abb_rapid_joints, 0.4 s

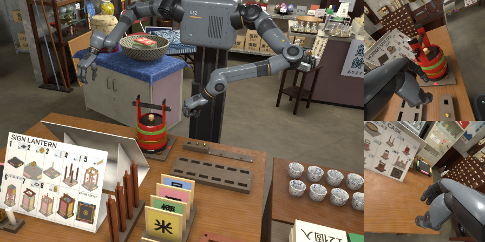R joints -51 65 23 120 46 -41 35, 364 -559 276, 0 0 -100, 94 -34 0, 38, tips 17 19 123, 26 74 125, 6 74 124, -13 40 67. L joints 41 56 -74 119 59 -38 11, 426 23 208, -17 -8 -98, -45 89 1, 15, tips 17 -24 124, 25 -67 125, 6 -44 75, -13 -40 66. Torso joints 872. Base. Camera 1661 329 938, -82 -23 -51, -29 96 4
T_ROB_R: MoveAbsJ [-51.4,65.0,23.4,119.9,46.0,-41.0,35.2], vmax, fine, tool0;
T_ROB_R: g_MoveTo 38.3;
T_ROB_R: Set_thumb [16.7,19.2,123.1];
T_ROB_R: Set_index [26.0,73.7,124.7];
T_ROB_R: Set_middle [5.6,74.3,124.3];
T_ROB_R: Set_ring [-13.1,40.2,66.8];
T_ROB_L: MoveAbsJ [41.1,56.2,-73.6,119.1,59.3,-38.4,11.3], vmax, fine, tool0;
T_ROB_L: g_MoveTo 15.1;
T_ROB_L: Set_thumb [16.8,-23.8,123.9];
T_ROB_L: Set_index [25.3,-67.0,125.1];
T_ROB_L: Set_middle [5.6,-43.8,74.8];
T_ROB_L: Set_ring [-13.1,-40.5,66.4];
Set_torso [871.6];
Set_base [0.0,0.0,0.0];

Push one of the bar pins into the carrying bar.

T_ROB_R: MoveAbsJ [-51.4,65.0,23.5,120.0,46.0,-41.0,35.2], vmax, fine, tool0;
T_ROB_R: g_MoveTo 38.6;
T_ROB_R: Set_index [26.0,73.0,124.9];
T_ROB_R: Set_middle [5.6,74.2,124.4];
T_ROB_R: Set_ring [-13.2,39.8,66.2];
T_ROB_L: MoveAbsJ [41.9,59.3,-73.9,113.4,96.1,-31.0,-51.2], vmax, fine, tool0;
T_ROB_L: g_MoveTo 6.1;
T_ROB_L: Set_thumb [16.8,-27.8,122.9];
T_ROB_L: Set_index [24.9,-61.9,124.6];
T_ROB_L: Set_middle [5.6,-43.3,75.2];
T_ROB_L: Set_ring [-13.2,-40.6,66.4];
